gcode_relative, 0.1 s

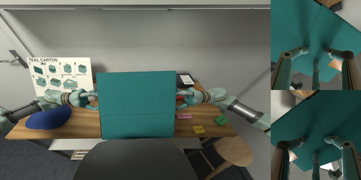R 426 -174 995, -2 100 -1, -99 -2 13, 56, tips 0 -36 147, 31 18 146, -31 18 147. L 421 161 998, 2 -100 0, 99 2 -13, 44, tips 0 32 145, 27 -15 145, -25 -13 144. Base. Head 0 45. Camera 107 0 1366, 71 0 -71, 0 -100 0

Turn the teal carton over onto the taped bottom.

T1 G91 G1 X-1.9 Y-0.9 Z0.7 A-0.1 B5.9 C0.0 S56.4
T2 G91 G1 X-3.1 Y-0.9 Z0.7 A-0.4 B5.8 C-0.1 S52.5
